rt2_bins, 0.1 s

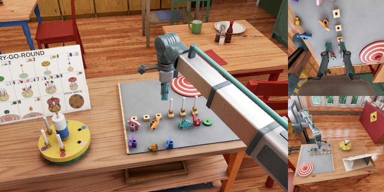R 310 -704 1005, 0 0 -100, -15 -99 0, 21. Base. Camera 526 73 1649, -13 -77 -63, -98 18 -1

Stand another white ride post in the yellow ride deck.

0 124 127 124 129 129 131 199 128 128 128
